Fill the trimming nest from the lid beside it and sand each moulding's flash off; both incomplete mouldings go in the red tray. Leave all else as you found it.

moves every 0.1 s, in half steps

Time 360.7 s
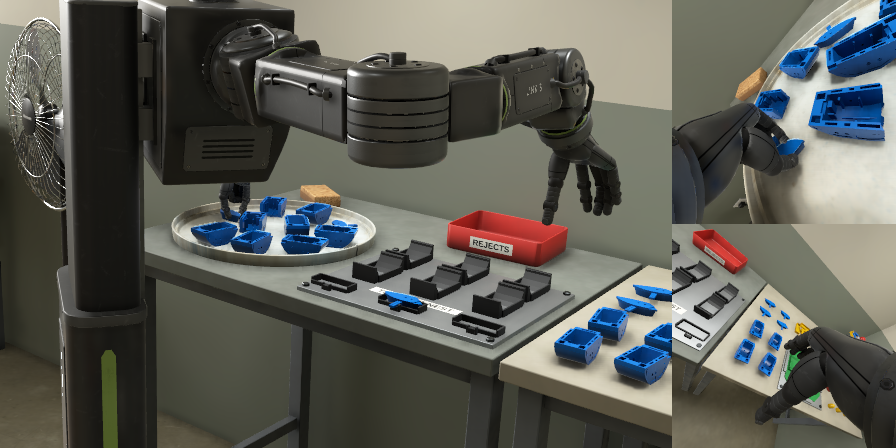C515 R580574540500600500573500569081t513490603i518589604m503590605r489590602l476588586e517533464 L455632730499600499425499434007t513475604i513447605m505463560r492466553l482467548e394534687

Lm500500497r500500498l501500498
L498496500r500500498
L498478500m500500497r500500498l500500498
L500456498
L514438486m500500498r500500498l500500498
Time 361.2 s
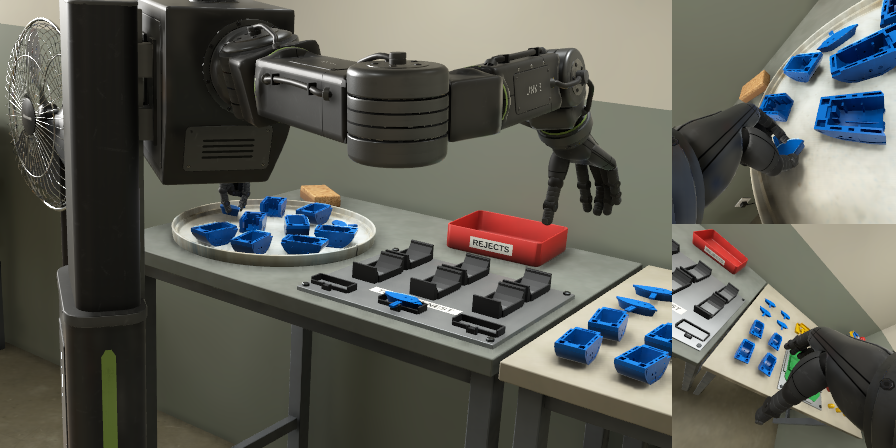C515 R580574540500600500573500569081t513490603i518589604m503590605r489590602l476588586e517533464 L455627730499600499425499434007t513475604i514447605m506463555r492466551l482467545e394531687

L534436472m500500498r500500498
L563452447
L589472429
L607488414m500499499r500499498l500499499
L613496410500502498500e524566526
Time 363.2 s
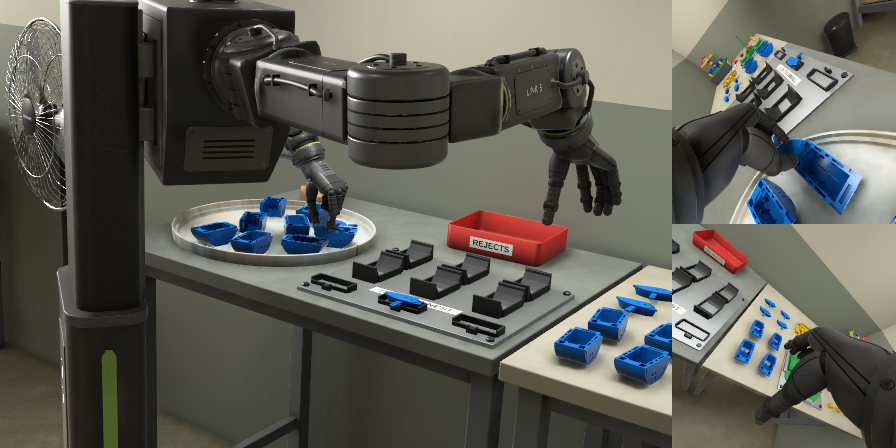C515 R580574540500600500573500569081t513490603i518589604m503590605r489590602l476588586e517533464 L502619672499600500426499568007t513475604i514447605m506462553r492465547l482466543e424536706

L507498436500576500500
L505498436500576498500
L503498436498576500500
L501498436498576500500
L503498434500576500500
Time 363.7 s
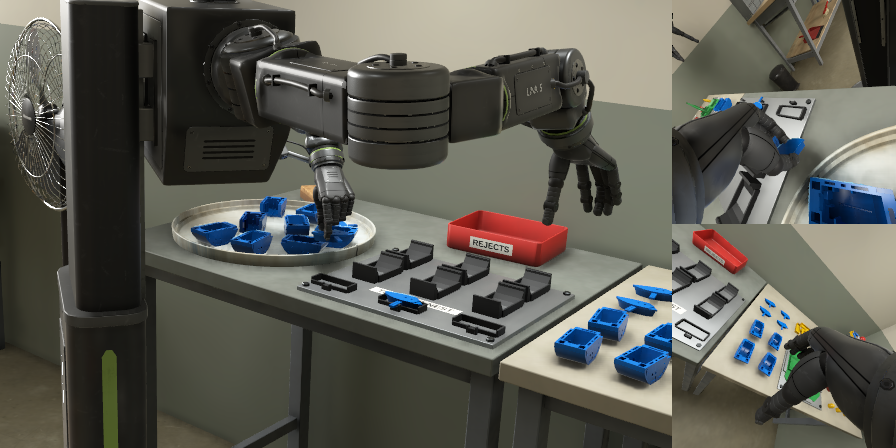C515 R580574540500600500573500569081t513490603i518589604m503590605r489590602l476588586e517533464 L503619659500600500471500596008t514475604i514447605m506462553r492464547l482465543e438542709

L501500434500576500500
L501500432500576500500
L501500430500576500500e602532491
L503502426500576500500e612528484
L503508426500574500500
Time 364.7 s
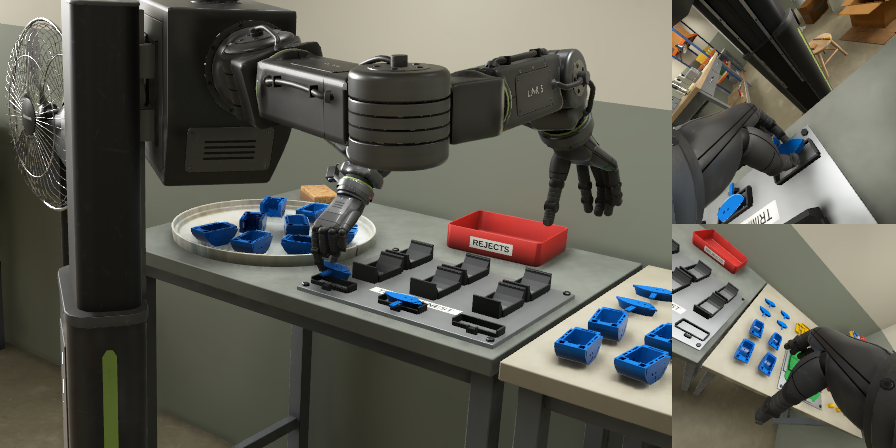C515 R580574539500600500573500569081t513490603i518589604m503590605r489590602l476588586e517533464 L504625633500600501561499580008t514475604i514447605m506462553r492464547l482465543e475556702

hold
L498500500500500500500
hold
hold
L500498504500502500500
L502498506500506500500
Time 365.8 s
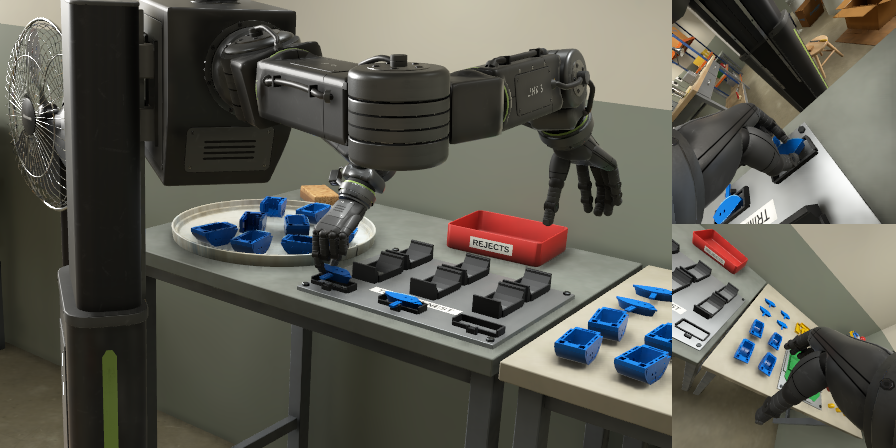C515 R580574540500600500573500569081t513490603i518589604m503590605r489590602l476588586e517533464 L504627633500600501563499578008t514475604i514447605m506462553r492464547l482465543e476557701

L498514500t500494499i500507498
L498510500t500498500i500502500
Lt500501500i500499500
Li501499500
Lt500502500i500498500
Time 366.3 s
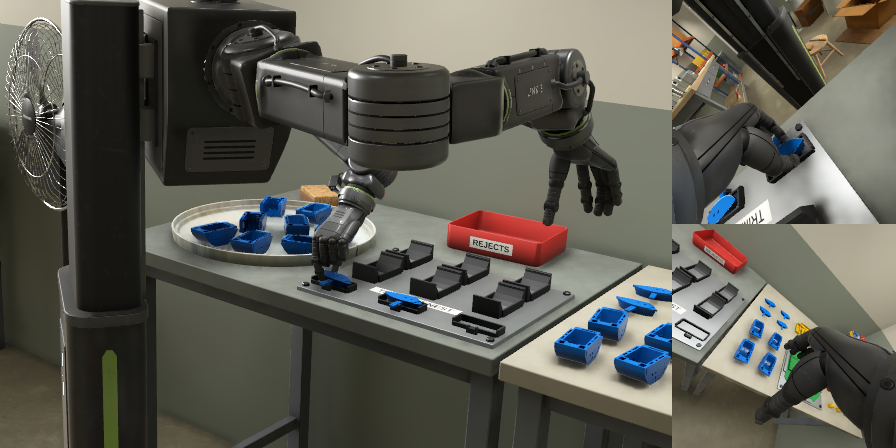C515 R580574540500600500573500569081t513490603i518589604m503590605r489590602l476588586e517533464 L504629633500600501563499578010t514476604i513445605m506462553r492464547l482465543e476558701

Lt500502500i500498500
Lt500505500i500495500m500500501r500500501l500500501
Lm500501505r500502503l500501503
Lt499504500m500500505r500501505l500501502
Li499498500m500500505r500501503l501501504
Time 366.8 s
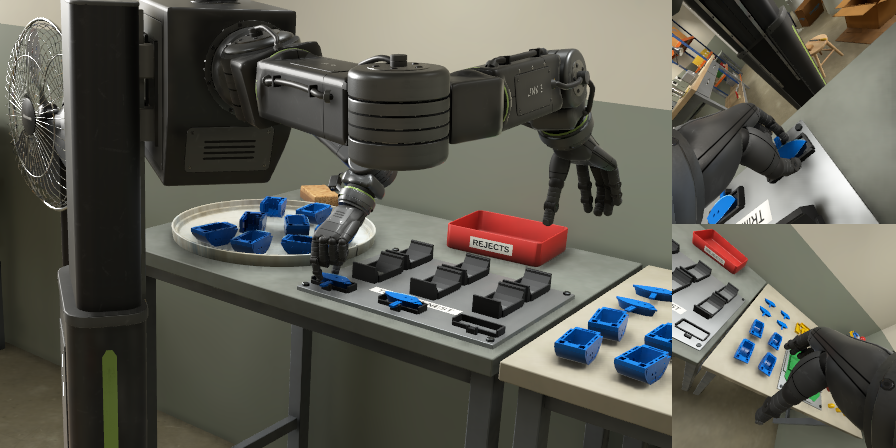C515 R580574540500600500573500569081t513490603i518589604m503590605r489590602l476588586e517533464 L504629633500600501563499578017t513481604i513440605m506463557r492466550l482466545e476558701

Lm500500505r500500502l500500503
Lr500500502
Ll500500501
Lr500500502l500500501
hold
Lr500500502l501501502
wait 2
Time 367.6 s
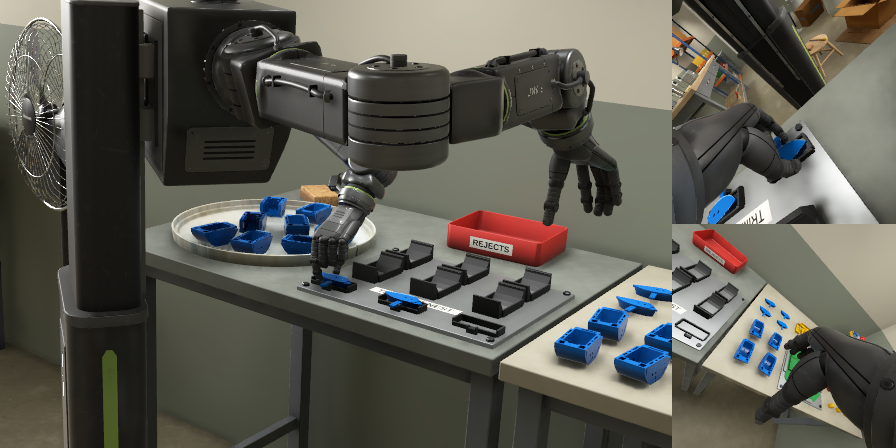C515 R580574540500600500573500569081t513490603i518589604m503590605r489590602l476588586e517533464 L504629633500600501563499578019t513482604i513439605m506463562r492466555l482467550e476558701

hold
L496498502
hold
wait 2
L498480502t500503500i500497500
L498460506500496500500
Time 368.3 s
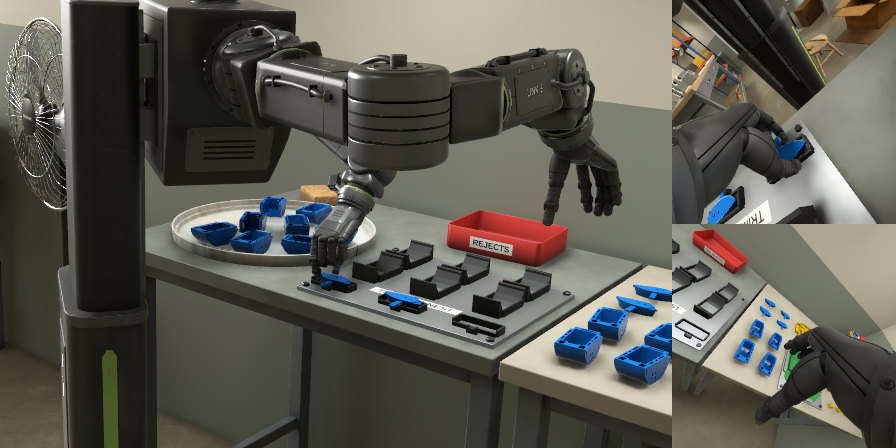C515 R580574540500600500573500569081t513490603i518589604m503590605r489590602l476588586e517533464 L504629634500600501563499578020t513483604i513438605m506463562r492466555l482467550e476558701

L500450526500482500500
L503456550500464500500
L505470574498446500500
L505484586498434500500
L505494588500428500500
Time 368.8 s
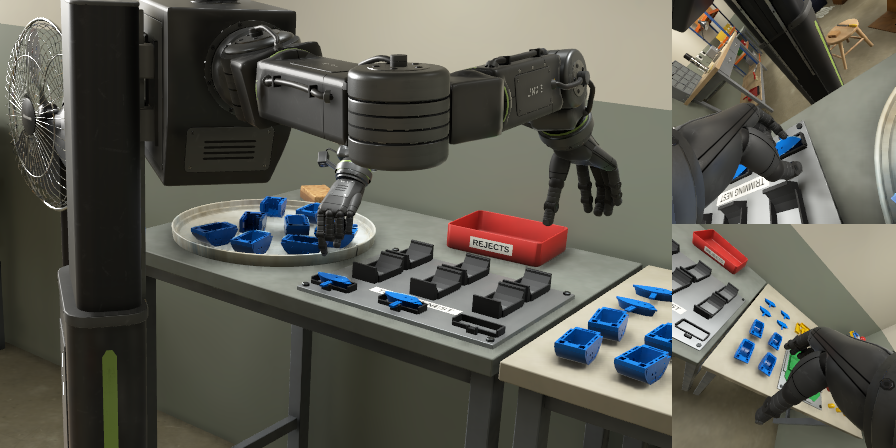C515 R580574540500600500573500569081t513490603i518589604m503590605r489590602l476588586e517533464 L505620645500600500538500593023t513485604i513436605m506463562r492466555l482467550e462551707

L505498586500426500500
L505498582500426500500
L505500580500426500500
L505500578502426500500
L505500578502426498500
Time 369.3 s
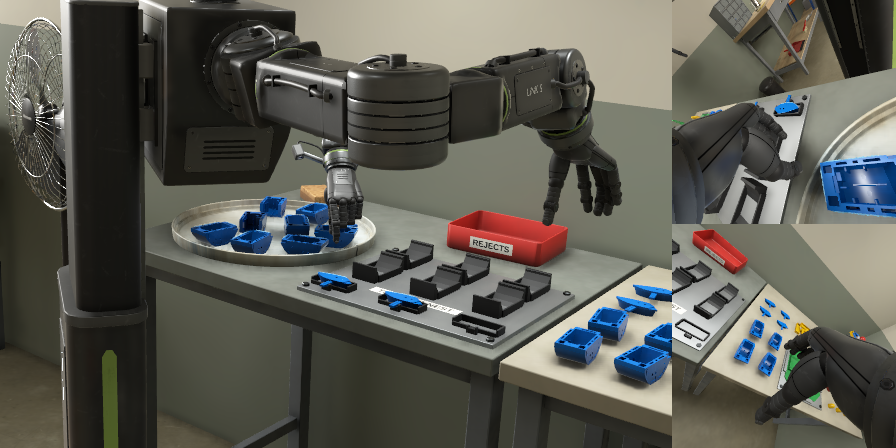C515 R580574540500600500573500569081t513490603i518589604m503590605r489590602l476588586e517533464 L507620661499600500487500599023t513485604i513436605m506463562r492466555l482467550e443545709

L503498576502426498500
L503498576500426498500
L505498574500426500500
L505500574500426500500
L505500576500426500500
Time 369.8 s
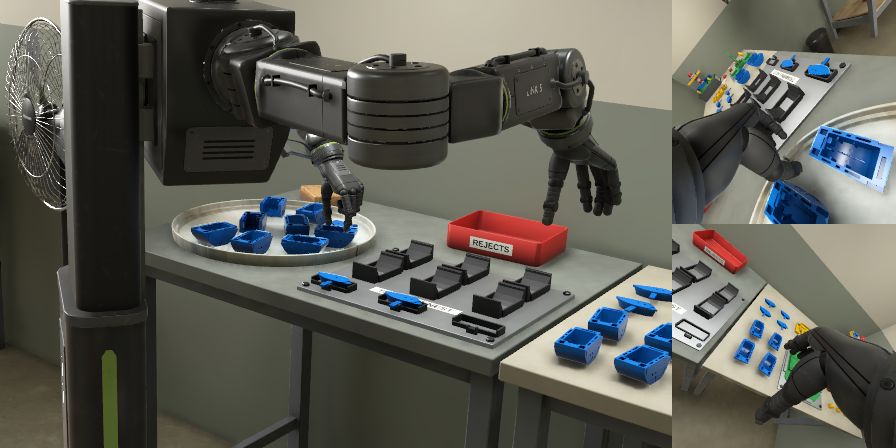C515 R580574540500600500573500569081t513490603i518589604m503590605r489590602l476588586e517533464 L508620680499600500431500572023t513485604i513436605m506463562r492466555l482467550e431539708

L505500576502426498500
L505498578502426498500
L505498578502426498500
L505498580500428500500
L505500584500428500500
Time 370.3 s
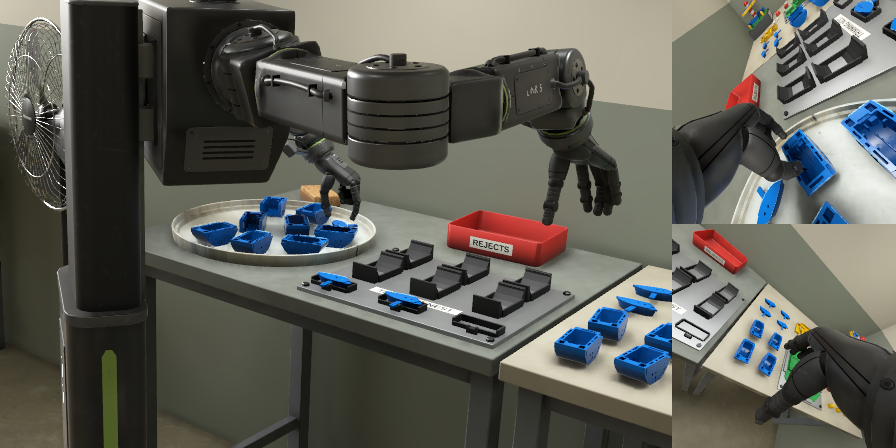C515 R580574540500600500573500569081t513490603i518589604m503590605r489590602l476588586e517533464 L510620698500600500403500524023t513485604i513436605m506463562r492466555l482467550e426536706

L507502588502428500500
L507504588502430500500
L505512572502444498500
L505516554502462498500
L502514530502480500500
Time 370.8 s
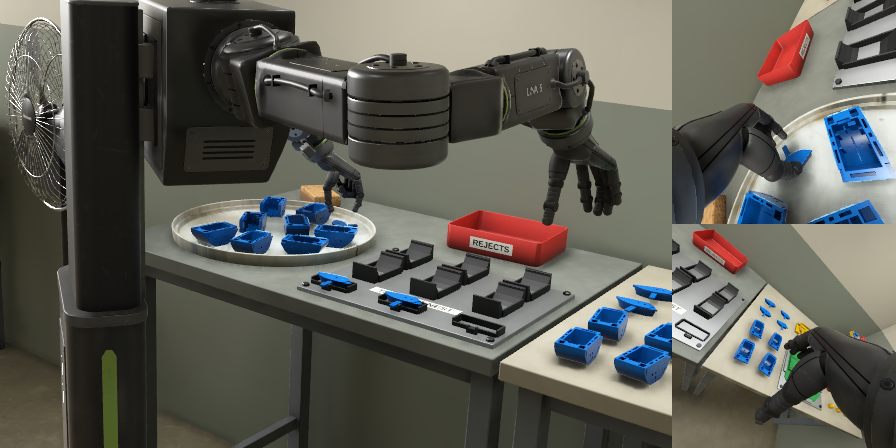C515 R580574540500600500573500569081t513490603i518589604m503590605r489590602l476588586e517533464 L511622715500600499403500477023t513485604i513436605m506463562r492466555l482467550e427537706

hold
hold
L498500500502500500500
hold
hold
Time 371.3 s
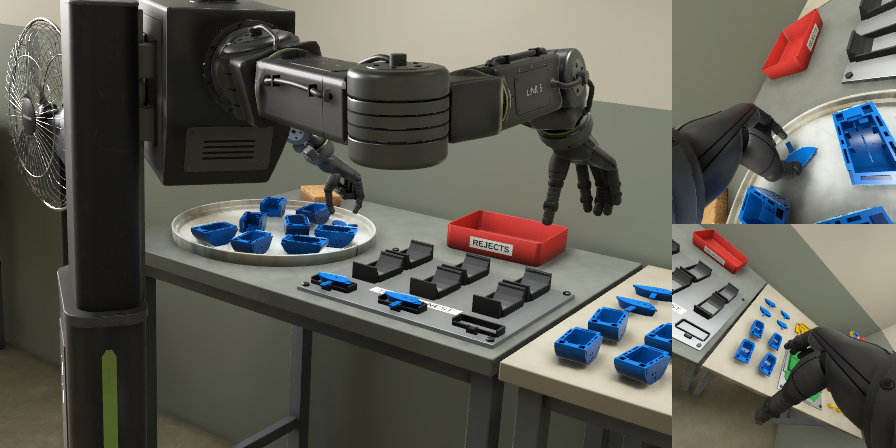C515 R580574540500600500573500569081t513490603i518589604m503590605r489590602l476588586e517533464 L512623716500600500403500474023t513485604i513436605m506463562r492466555l482467550e427537707

hold
L498514496
L496530496t500497500i500503500
L496536496t500494500i500505500
L496532498i500505500
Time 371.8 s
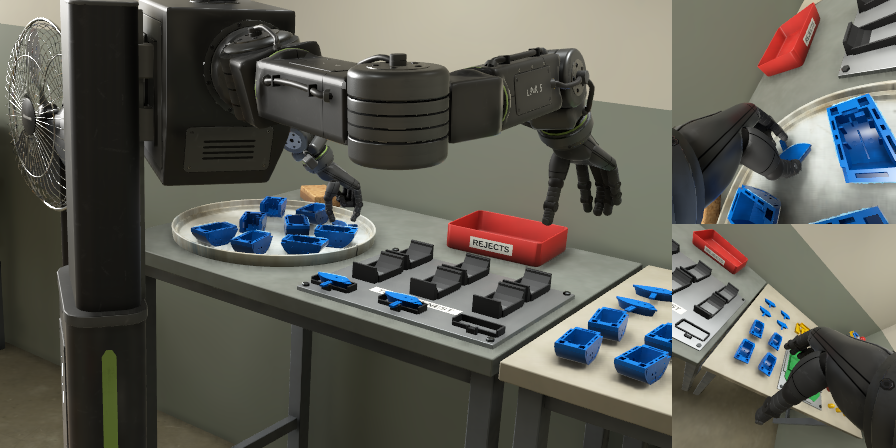C515 R580574540500600500573500569081t513490603i518589604m503590605r489590602l476588586e517533464 L511628716500600500403500474018t513481604i513439605m506463562r492466555l482467550e429539707

L498524498t500495500i500505500
L498520498t500496500i500505500
Lt500496500i500505500
Lt500496500i500506500
Lt500496500i501506500
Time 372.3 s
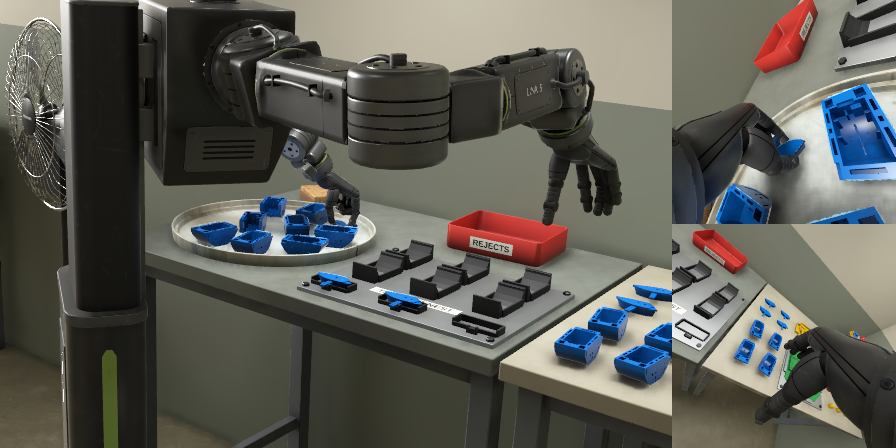C515 R580574540500600500573500569081t513490603i518589604m503590605r489590602l476588586e517533464 L511631716500600500403500474009t513476605i513446606m506463562r492466555l482467550e431540707

Lt500499499i500502499
Lt500494498i501506498m500500499r500500499l500500499
Lt501491497i501509497m500500497r500500497l500500498
hold
Lm500500497l501500498
Lm500500497r500500498l501500498
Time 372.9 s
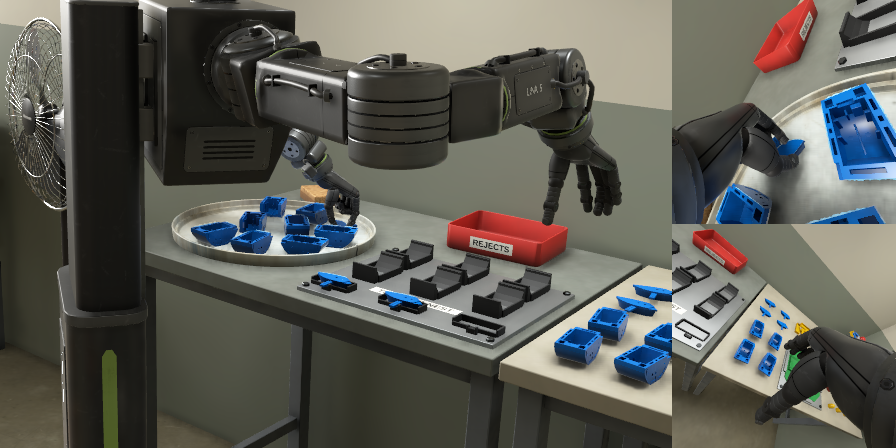C515 R580574540500600500573500569081t513490603i518589604m503590605r489590602l476588586e517533464 L511631716500600500403500474008t513475604i513447605m506463559r492466552l482467548e431540707

L500496500r500500498
L500476500m500500497r500500498l500500498
L500452496500502500500
L506436476500510500500m500500498r499500498l500500498
L517436450500522500500m500500498r499500498
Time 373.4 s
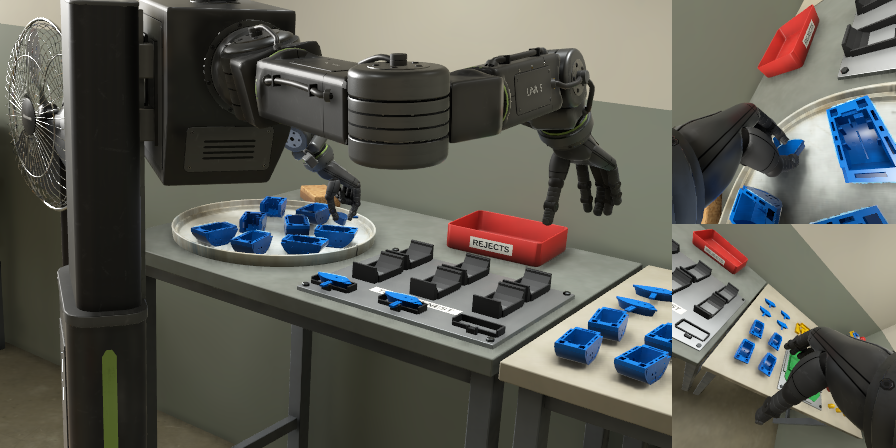C515 R580574540500600500573500569081t513490603i518589604m503590605r489590602l476588586e517533464 L511626716500600500403500475008t513475604i513447605m506463555r492466550l483467546e428538707

L533454414500540500500
L544474383498558500500
L552490365498570500500m500499499r500499499l500499499
L554496359498576500500
L554500359498578500500
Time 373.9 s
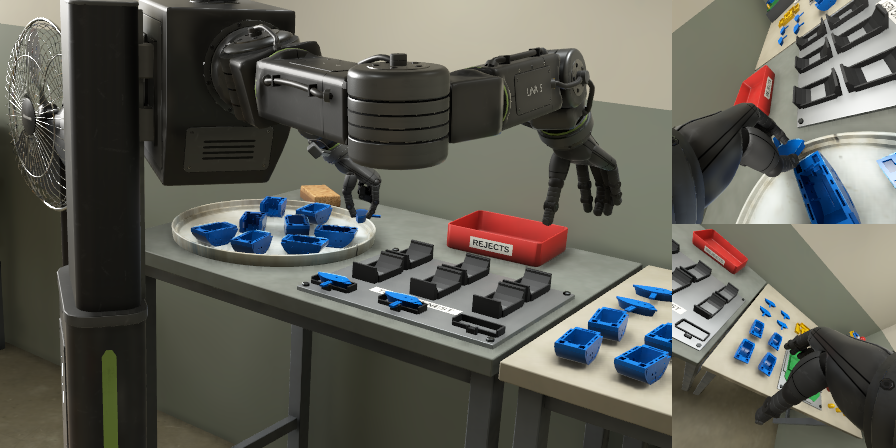C515 R580574540500600500573500569081t513490603i518589604m503590605r489590602l476588586e517533464 L521619691499600500402499517008t513475604i513447605m506462553r492466548l482466544e434541708

L552500363498580498500
L550500367498580498500e592540503
L548498371500580498500e604536496
L548498373500580500500
L548498373500580500500
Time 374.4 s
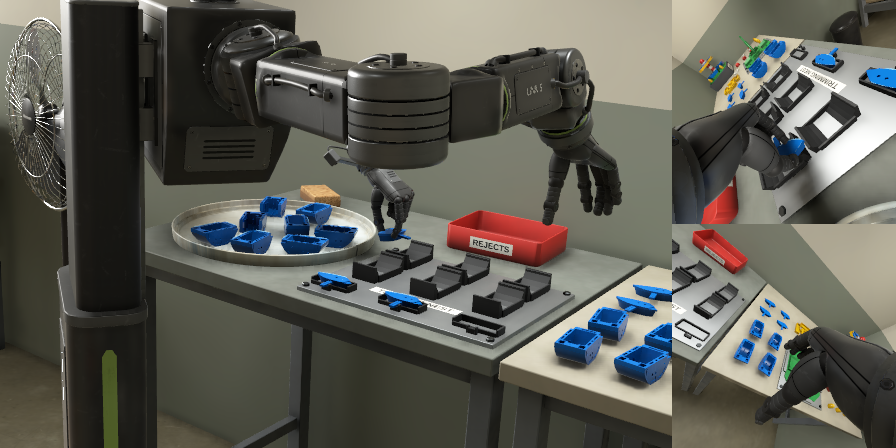C515 R580574540500600500573500569081t513490603i518589604m503590605r489590602l476588586e517533464 L533619662500600500429500571008t513475604i513447605m506462553r492466548l482466544e454550708

L548498375498580500500
L546498375498580500500
L546498375498580500500e633534444
L548498373500580498500e637530428
L548498371500578498500e639524412
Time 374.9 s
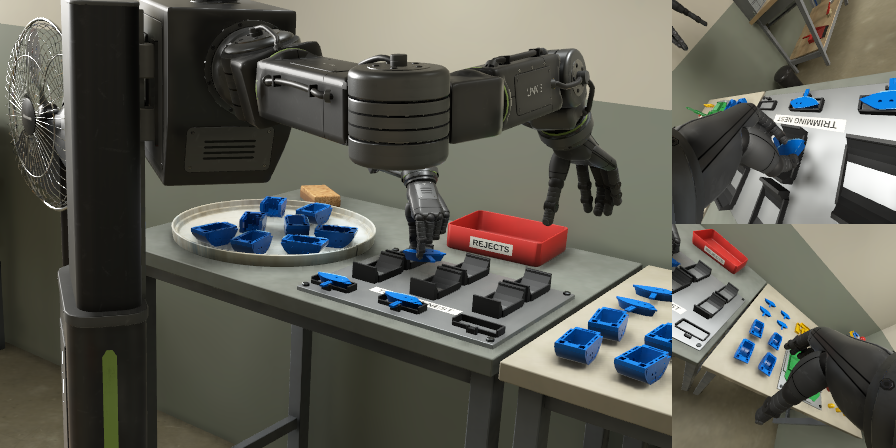C515 R580574540500600500573500569081t513490603i518589604m503590605r489590602l476588586e517533464 L544619634499600500484500599008t513475604i513447605m506462553r492466548l482466544e483558698

L550498367500578498500e636522392
L550498363500578498500e632518372
L552498359500578498500e628502352
L550504361500572500500e618484336
L546514371500564500500e599472329
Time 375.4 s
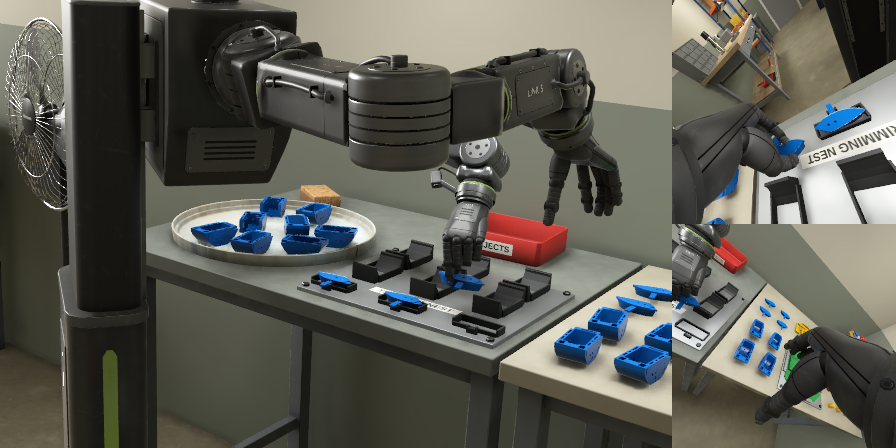C515 R580574539500600500573500569081t513490603i518589604m503590605r489590602l476588586e517533464 L554619607499600500537500593008t513475604i513447605m506462553r492466548l482466544e512560669

L535526403500546498500e566482355
L521536442500526496500e533498400
L508528476
L502516494
L498504500498500498500
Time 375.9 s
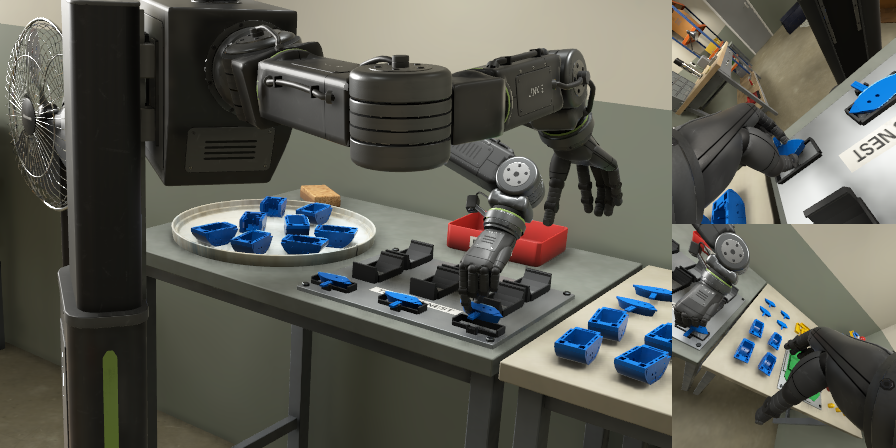C515 R580574539500600500573500569081t513490603i518589604m503590605r489590602l476588586e517533464 L560625591500600500560500580008t513475604i513447605m506462553r492466548l482466544e520559649

hold
hold
L496498502500502500500
L494498506
L494500506
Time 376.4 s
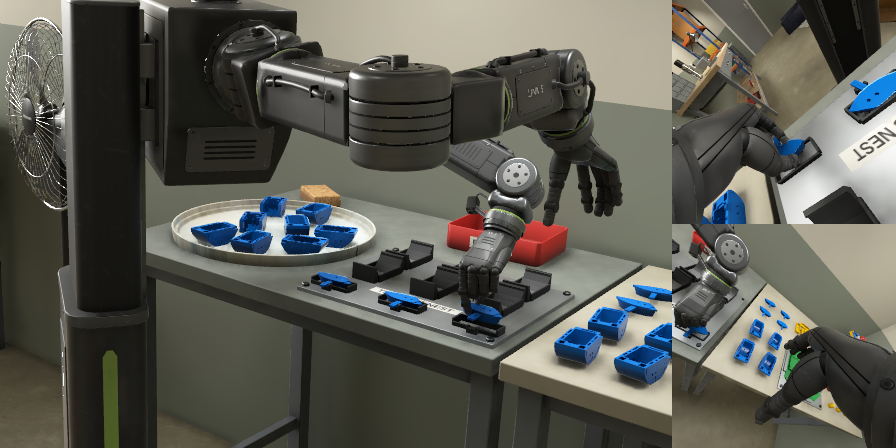C515 R580574539500600500573500569081t513490603i518589604m503590605r489590602l476588586e517533464 L560626591500600500561500579008t513475604i513447605m506462553r492466548l482466544e520559649

L496504504
L496510502
L498514500
L498514500
L498512502t500494499i501507498r500499500l500499499
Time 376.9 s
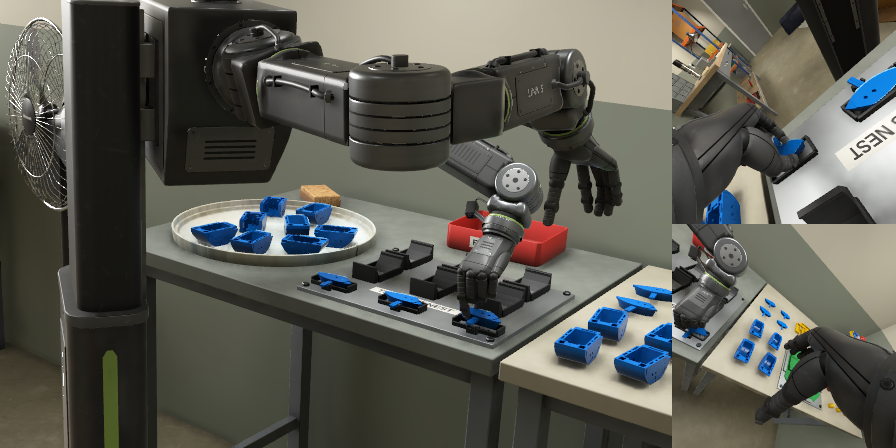C515 R580574539500600500573500569081t513490603i518589604m503590605r489590602l476588586e517533464 L560628591500600500561501579008t513475604i513447605m506462553r492466548l482466544e520560648

L498508502t500498500i500502500l500499500
L496504502t500501500i500499500r500501500l500501500
Li500499500r500501500l500501500
Lt500502500i500498500
Lt500502500i500498500
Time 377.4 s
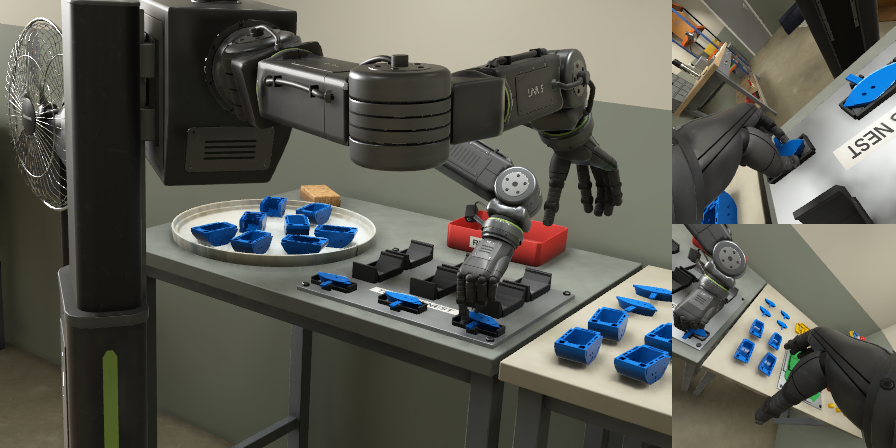C515 R580574539500600500573500569081t513490603i518589604m503590605r489590602l476588586e517533464 L560629591500600500561500579011t513477604i513445606m506462553r492466548l481466543e520561648

Lt500505500i500494500m500500501r500500501l501500501
Lt500504500m500501504r500500503l501500503
Lm500500505r500501503
Lm499500505r500500505l500501504
Lt500501500m499500505
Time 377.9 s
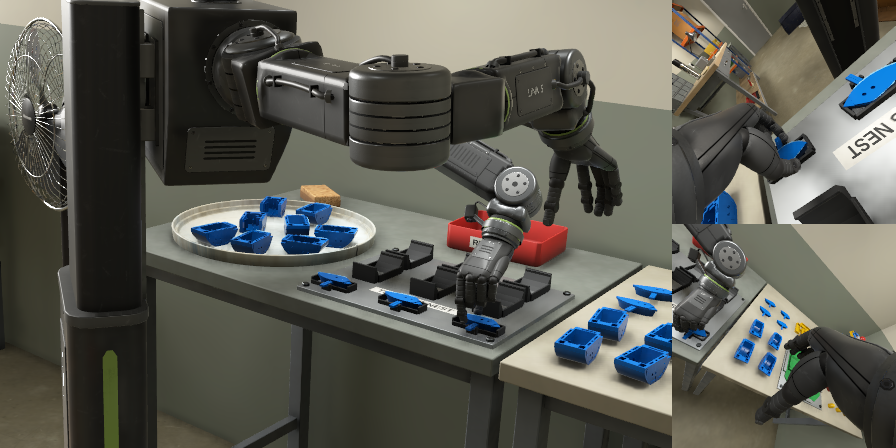C515 R580574539500600500573500569081t513490603i518589604m503590605r489590602l476588586e517533464 L560629591500600500561500579018t513482604i513439606m506462558r492467551l482467547e520561648

Lm500501504l500500503
Lm500500502r500500502
Lm500500501
hold
Lr500500501
L498496502m500501501
L498478502
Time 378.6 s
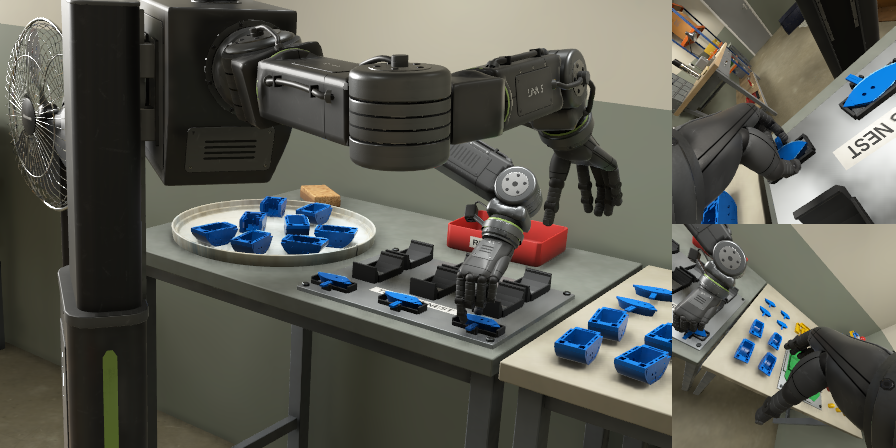C515 R580574539500600500573500569081t513490603i518589604m503590605r489590602l476588586e517533464 L560629591500600500561500579018t512482604i513439606m505463562r492466556l482467550e520561648

L498458500
L498446500e506468516
L496444500e510460514
L496460502
hold
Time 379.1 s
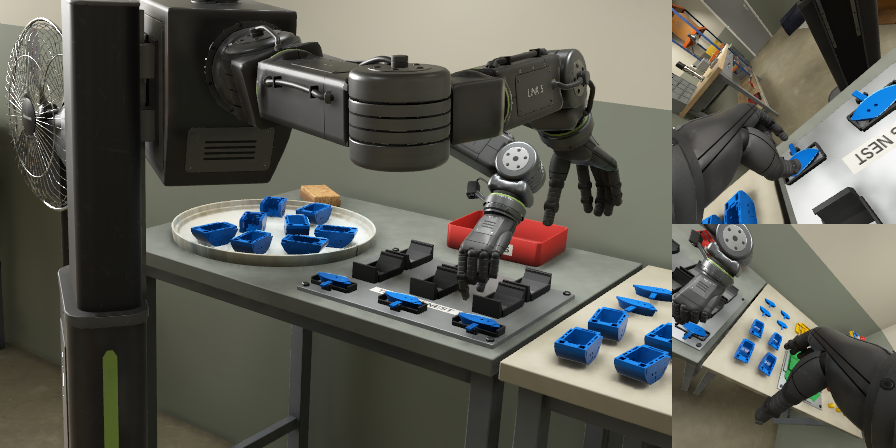C515 R580574539500600500573500569081t513490603i518589604m503590605r489590602l476588586e517533464 L560619591500600500561500579018t512482604i513439606m505464562r492466556l482467550e521554651

hold
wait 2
Lt500503501i500496501m500500504
Lt500512502i502487501m499497517
Lt500521501i504479500m498480535
Lt500523498i504479498m498453537
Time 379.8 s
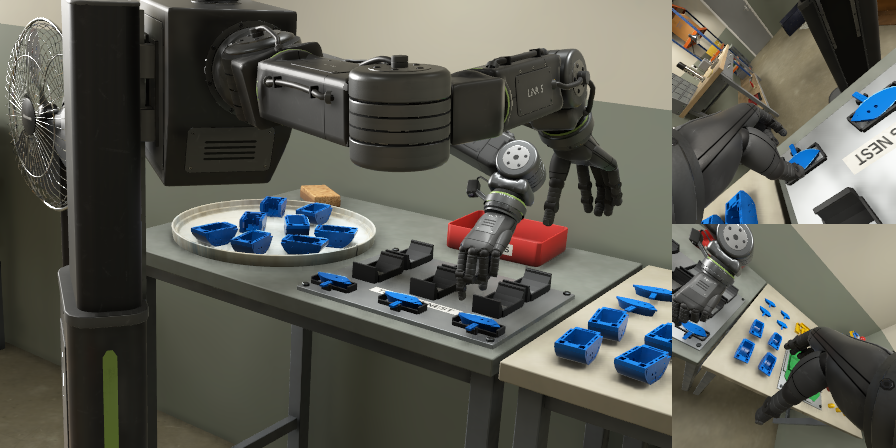C515 R580574539500600500573500569081t513490603i518589604m503590605r489590602l476588586e517533464 L560619591500600500561500579038t512494606i515426607m504460582r492466556l482467550e521554652

Lt500516497i505485498m501458524
Lm502470505
Lm502485499
hold
hold
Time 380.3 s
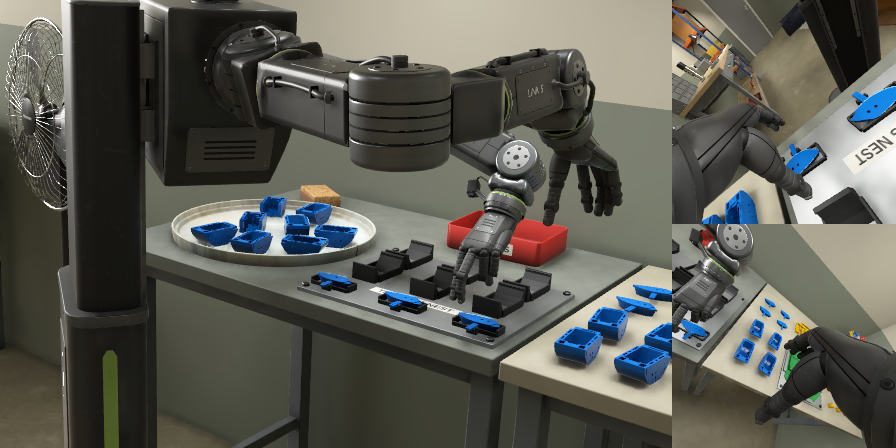C515 R580574539500600500573500569081t513490603i518589604m503590605r489590602l476588586e517533464 L560619591500600500561500579080t512510603i519413605m505412605r492466556l482467550e521554652

hold
hold
L482500520500498500500t500491501i501504500m500506500
L465500543500496500500i501510500m500511500
L441500575500494500500t500492501i500510500m500513501
L421500599500490500500t500494500i500507499m500506500e448484623
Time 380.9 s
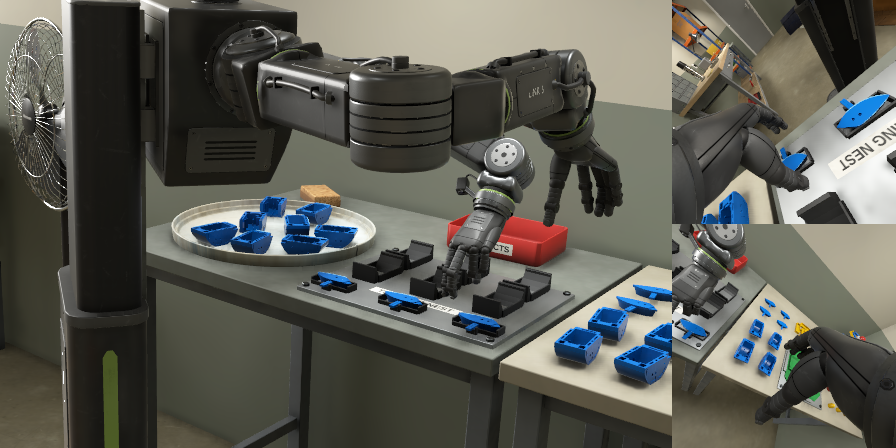C515 R580574539500600500573499569081t513490603i518589604m503590605r489590602l476588586e517533464 L555619597500600500560500580067t512501604i520423606m505421605r492466556l482467550e518554661

L408500615500488500500t500495500i500501499m500504500e430482633
L402500621500486500500t500499500m500501500e416478631
L400500621500486502500t500494500i500503500m500504500r500500499l500500499e402486621
L400502621500484502500t500499500i500501500m500501500r499500500l500500501e392484612
L400502623500484502500t500495500i500503500m500502500r500500499l501500500e383484600
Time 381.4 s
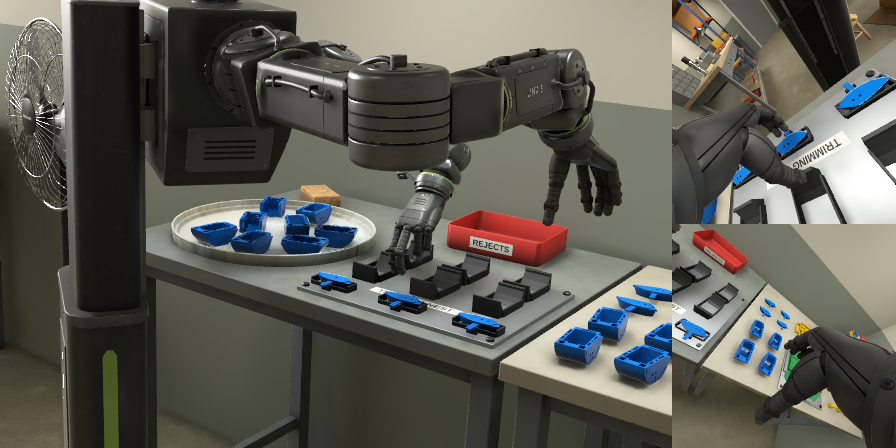C515 R580574539500600500573499569081t513490603i518589604m503590605r489590602l476588586e517533464 L535619623501600500551500586056t512495605i520426605m505426605r492466555l482467549e499550689

L400502623500484502500t500501500i500499500m500499500r500500501e375484588
L402502623500484502500i500499500e367484576
L400502623500484502500e361478564
L400502623500486502500
L402502623502486502500
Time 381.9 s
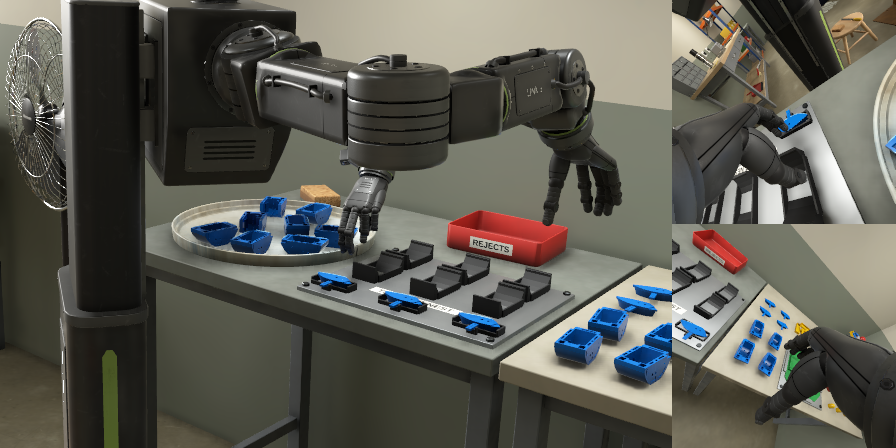C515 R580574540500600500573499569081t513490603i518589604m503590605r489590602l476588586e517533464 L514620650501600499540500592058t512496605i520425605m505425605r492466556l483467550e469545706

L402502621502486502500
L406502615502486502500
L421502597500490502500
L439502573500494502500
L465500545
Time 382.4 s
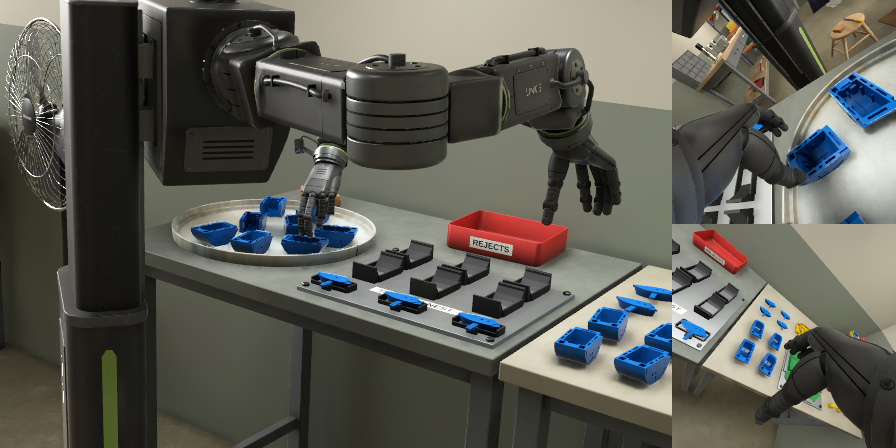C515 R580574540500600500573499569081t513490603i518589604m503590605r489590602l476588586e517533464 L496620673501600499531500595058t512496605i520425605m505425605r492466556l483467550e443542709

hold
hold
L498500500
hold
L498502500
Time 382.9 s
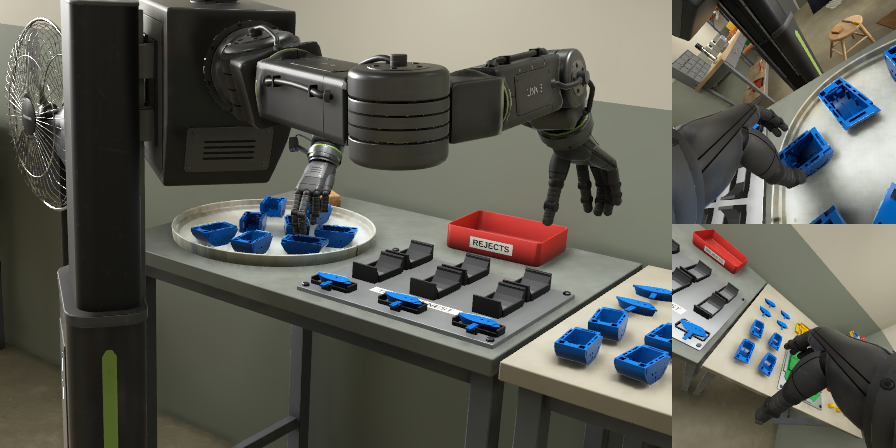C515 R580574540500600500573500569081t513490603i518589604m503590605r489590602l476588586e517533464 L494620676500600500531500595058t512496605i520425605m505425605r492466556l483467550e441541709

L496518500502498500500
L496536500t500497500i500503500m500503500
L496542500t500495500i500505500m500505500
L498538500i500505500m500505500
L498526500500500500500t500496500i500505500m500505500
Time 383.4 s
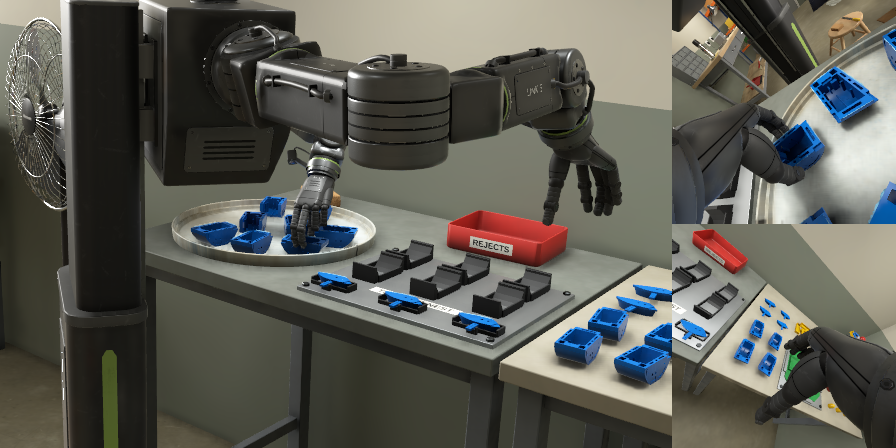C515 R580574540500600500573500569081t513490603i518589604m503590605r489590602l476588586e517533464 L493628676500600500530500595049t512491605i520430605m505430605r492466556l483467550e443543709

L498516498t500496500i500505500m500505500
Lt500496500i500505500m500505500
Lt500501500i500505500m500505500
L498500500t500497500i500501500m500501500r500500499
Lt501490499i500503500m500503499r500500498l500500499
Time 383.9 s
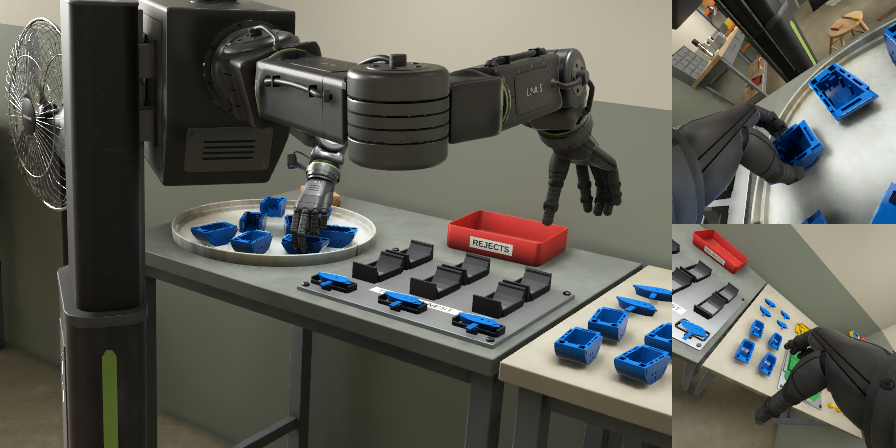C515 R580574540500600500573500569081t513490603i518589604m503590605r489590602l476588586e517533464 L493629676500600500530500595043t512491605i520435605m505434605r492466556l483467550e444544709

Lt501483498i499505500m500505499r500500497l500500498
Li499506499m500506498l500500498
Lt501483497i499509498m500508498r500500497l500500498
Ll500500498
Li500508499r500500498
L498496500r500500498l500499498
L498478500
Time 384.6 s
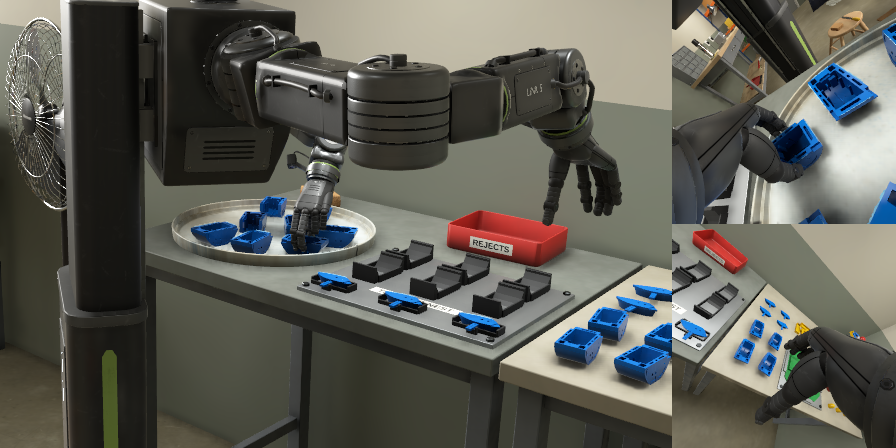C515 R580574540500600500573500569081t513490603i518589604m503590605r489590602l476588586e517533464 L493629676500600500530500595041t513488604i520435605m506434605r492467551l482466546e444544709

L502458498t501484498r500500498l500499498
L514440492500496500500
L532436484502490500500
L566450469502478500500r500499499l500499499e536490503
L597470457502468500500
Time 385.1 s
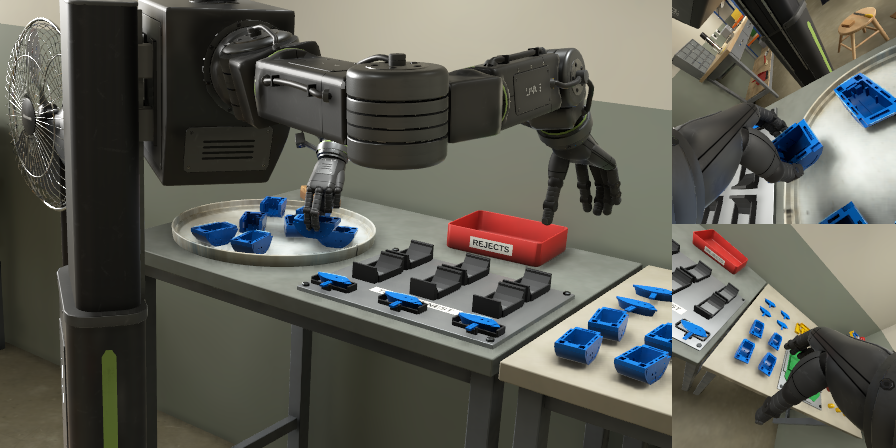C515 R580574540500600500573499569081t513490603i518589604m503590605r489590602l476588586e517533464 L501617673500600502522499597041t513488605i520435605m506434605r492466548l482465543e443541709

L621486446504460500500
L629496442504454500500
L631498440504452498500i499508499r500499499
L629498438504448498500e600504483
L631498438506448498500
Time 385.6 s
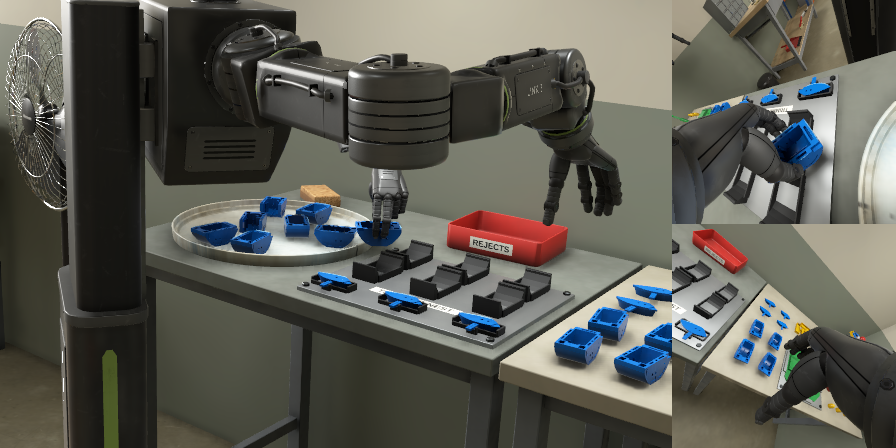C515 R580574540500600500573500569081t513490603i518589604m503590605r489590602l476588586e517533464 L529616660498600505487495599041t513488605i520435605m506434605r492465547l482464543e465543708

L631498440506446498500
L633500440506446498500r499499499
L633500440504446498500
L633498440504446500500e611490440
L631498440504446500500
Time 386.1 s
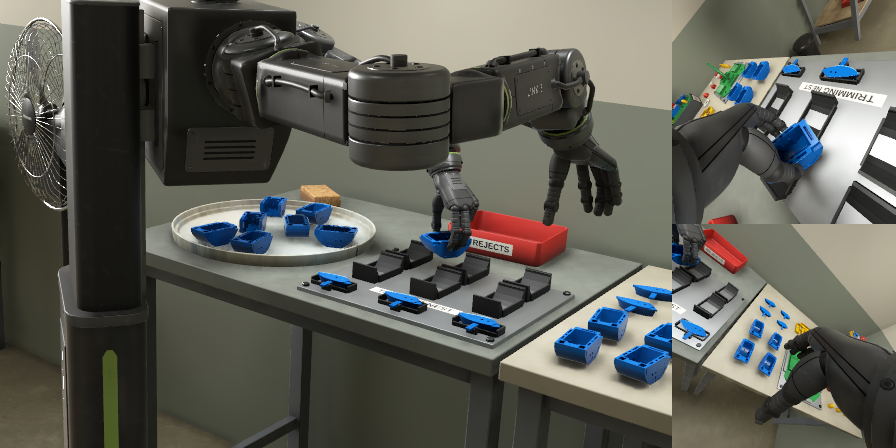C515 R580574540500600500573500569081t513490603i518589604m503590605r489590602l476588586e517533464 L559617647494600507449491586041t513488605i520435605m506434605r491464547l482464543e488543698

L631498440506448500500
L631500440504452500500
L625506444504456500500
L613516448504462500500
L583530463502472498500
